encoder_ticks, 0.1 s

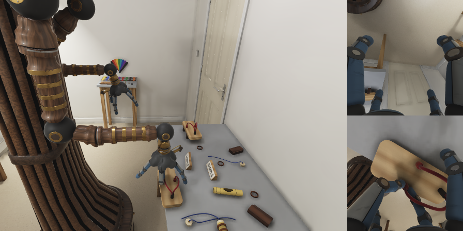R joints 14 -8 -15 100 -2 -92 104, 473 -220 43, 0 0 -100, -23 -97 0, 9, tips 0 -13 178, 116 0 177, 0 16 178, -126 0 173. L joints -8 -51 21 140 2 -76 -32, 239 425 190, 23 26 -94, -87 48 -8, 195, tips 0 110 179, 110 0 179, 0 -110 179, -110 0 179. Torso joints 605. Base. Camera 380 -902 757, 16 88 -45, 99 -15 6
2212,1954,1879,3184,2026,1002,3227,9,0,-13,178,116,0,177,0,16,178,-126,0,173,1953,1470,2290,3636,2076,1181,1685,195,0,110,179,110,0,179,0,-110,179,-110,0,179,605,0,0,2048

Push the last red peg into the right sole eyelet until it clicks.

2213,1940,1880,3195,2022,1004,3232,0,0,1,169,116,0,177,0,-7,164,-129,0,171,1953,1470,2290,3636,2076,1181,1685,195,0,110,179,110,0,179,0,-110,179,-110,0,179,605,0,0,2048
